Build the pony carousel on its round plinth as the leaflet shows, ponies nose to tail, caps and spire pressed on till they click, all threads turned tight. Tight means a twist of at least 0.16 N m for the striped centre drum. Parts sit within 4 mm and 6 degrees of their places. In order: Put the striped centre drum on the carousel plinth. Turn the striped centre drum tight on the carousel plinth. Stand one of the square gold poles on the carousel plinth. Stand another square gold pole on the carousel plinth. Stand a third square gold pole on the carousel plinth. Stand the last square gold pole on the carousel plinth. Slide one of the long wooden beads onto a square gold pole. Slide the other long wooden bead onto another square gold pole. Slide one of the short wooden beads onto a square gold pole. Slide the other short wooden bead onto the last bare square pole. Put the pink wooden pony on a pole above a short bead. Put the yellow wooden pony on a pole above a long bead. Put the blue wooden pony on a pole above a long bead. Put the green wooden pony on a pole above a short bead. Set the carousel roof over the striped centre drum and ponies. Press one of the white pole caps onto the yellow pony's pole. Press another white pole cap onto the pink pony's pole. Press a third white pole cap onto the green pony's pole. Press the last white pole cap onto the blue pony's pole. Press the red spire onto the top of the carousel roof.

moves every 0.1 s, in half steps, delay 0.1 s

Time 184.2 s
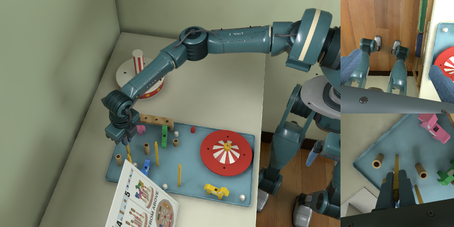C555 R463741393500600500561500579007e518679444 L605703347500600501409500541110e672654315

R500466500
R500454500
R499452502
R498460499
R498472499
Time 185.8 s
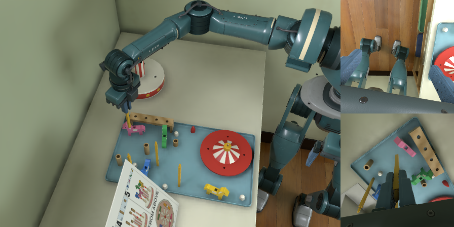C555 R464718414499600500554501584007e521668460 L605703347500600501409500541110e672654315

R510454623501484498500e541466574
R511458622501484498500e545468567
R512458624501484498500e546466561
R512456624500484500500e549474558
R510458623500484500500
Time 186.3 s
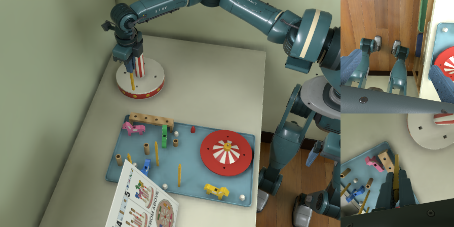C555 R467707447500600499541501591007e533657481 L605703347500600501409500541110e672654315

R510458623500486500500
R510460619503486499500
R510472601503488499500
R509486580500490500500e522496518
R506496561500492500500e512506512
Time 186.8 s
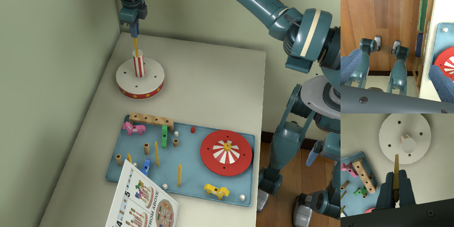C555 R470698476500600499529501596007e543652490 L605703347500600501409500541110e672654315

R504498551502494501500
R504500542502494501500
R505502540500494500500
R502516537500496500500
R502536532500496500500
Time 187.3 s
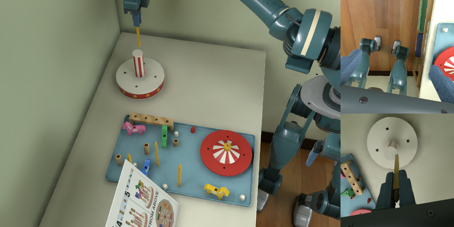C555 R471698489499600498524502597007e546653493 L605703347500600501409500541110e672654315

R504566529
R504590529500496500500
R503604530
R504604529500496500500e497540505
R504582520e498536504
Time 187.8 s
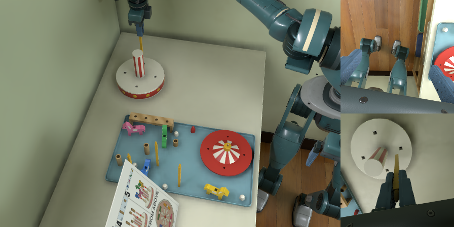C555 R471720497499600498521502598007e547659495 L605703347500600501409500541110e672654315

R502556510502498501500
R500528504
hold
hold
hold
R499502502
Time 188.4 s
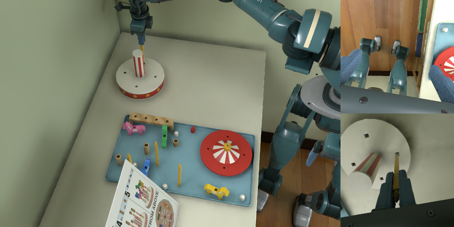C555 R471730499499600499520501598007e546664495 L605703347500600501409500541110e672654315

R499506502
R499510502498500499500
R497512501
R497512501
R498512499
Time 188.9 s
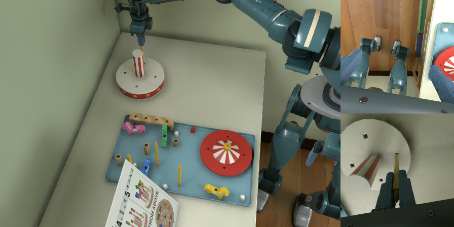C555 R471732499499600498520502598007e546665495 L605703347500600501409500541110e672654315

R500512500
R500512500
R500512500
R500514500
R500512500
